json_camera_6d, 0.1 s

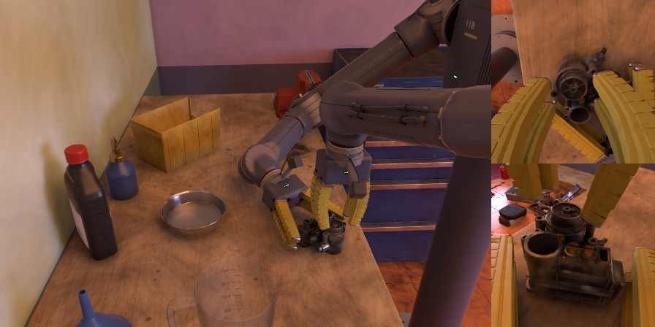R 158 149 875, 54 62 -57, -83 29 -48, 105. L 183 113 833, 1 87 50, -98 10 -14, 41. Camera 1495, -1 -87 -50
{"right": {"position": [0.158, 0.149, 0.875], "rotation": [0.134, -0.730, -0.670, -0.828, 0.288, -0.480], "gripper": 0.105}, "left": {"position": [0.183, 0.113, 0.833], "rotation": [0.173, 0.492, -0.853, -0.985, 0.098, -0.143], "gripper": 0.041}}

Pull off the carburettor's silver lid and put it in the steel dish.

{"right": {"position": [0.158, 0.149, 0.875], "rotation": [0.134, -0.730, -0.670, -0.828, 0.288, -0.480], "gripper": 0.066}, "left": {"position": [0.183, 0.113, 0.833], "rotation": [0.173, 0.492, -0.853, -0.985, 0.098, -0.143], "gripper": 0.040}}
